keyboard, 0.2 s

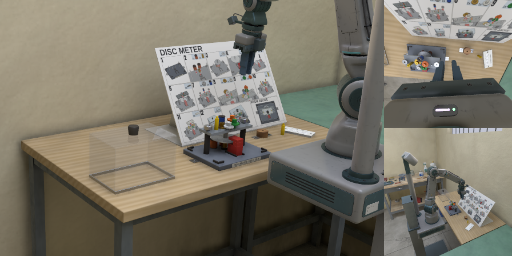R 193 389 1811, -7 100 6, 66 0 76, 18. Base. Camera 631, 2 31 95, 100 -5 0

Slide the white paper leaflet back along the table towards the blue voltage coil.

> d25 f1 w38 i1 e1 j1 x5
